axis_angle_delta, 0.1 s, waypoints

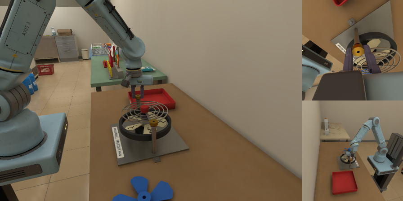R 499 57 141, 0 0 -100, 93 -36 0, 25. Base. Camera 356 -621 429, 28 87 -41, 95 -31 -2

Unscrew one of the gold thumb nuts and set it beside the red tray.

position: 0.1 -1.1 0.1; rotation: 0.00 -0.01 1.00 51.9; gripper: 1.6
base: 0.0 0.0 0.0
